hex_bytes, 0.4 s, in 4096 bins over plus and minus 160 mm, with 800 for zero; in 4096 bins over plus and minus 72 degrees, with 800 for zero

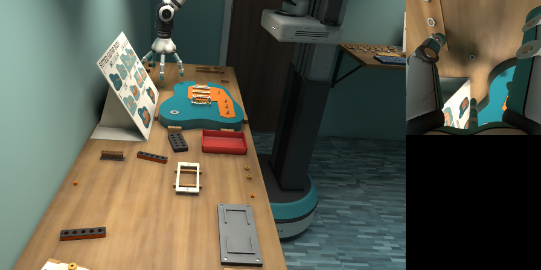R -141 512 1488, 0 100 0, 61 0 -79, 157, tips 0 -85 147, 112 -37 130, 51 71 147, -51 71 147, -112 -36 129. Base. Camera 600, 4 49 87, 100 -7 0

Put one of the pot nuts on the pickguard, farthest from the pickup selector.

83C83681E80080080030780087F80080080080079977980186976E802800800800800800800
